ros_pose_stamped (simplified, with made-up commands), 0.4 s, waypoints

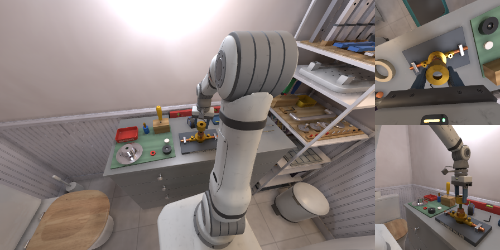R 473 -92 148, 0 0 -100, 39 92 0, 52. Base. Camera 1 127 664, 68 -20 -70, -28 -96 0
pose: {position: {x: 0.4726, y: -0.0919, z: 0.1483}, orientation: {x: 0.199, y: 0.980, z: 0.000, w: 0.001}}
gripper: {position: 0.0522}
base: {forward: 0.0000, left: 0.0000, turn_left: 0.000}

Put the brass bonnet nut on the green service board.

pose: {position: {x: 0.4831, y: -0.0382, z: 0.1728}, orientation: {x: 0.349, y: 0.937, z: -0.001, w: 0.001}}
gripper: {position: 0.0424}
base: {forward: 0.0001, left: 0.0000, turn_left: -0.001}
